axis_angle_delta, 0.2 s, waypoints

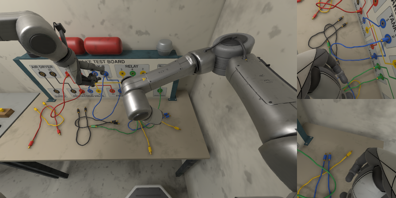R 464 0 223, 44 35 -83, 0 -92 -39, 12, tips 16 31 122, 18 71 124, 7 47 80, -11 43 71. L 555 201 401, 43 -71 -56, 0 -62 78, 10, tips 17 -32 122, 18 -70 124, 7 -47 80, -11 -43 71. Base. Head -1 47. Camera 136 -2 704, 68 -1 -74, -1 -100 0

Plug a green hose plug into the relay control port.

right position: 0.0 -0.2 0.0; gripper: 1.2; thumb: 0.0 -0.1 0.0; index: 0.0 0.0 0.0; middle: 0.0 0.0 0.0; ring: 0.0 0.0 0.0
left position: 0.0 -0.2 0.0; gripper: 1.0; thumb: 0.1 -0.1 0.0; index: 0.0 0.0 0.0; middle: -0.1 0.0 0.0; ring: 0.0 0.0 0.0
base: -0.8 2.3 0.0
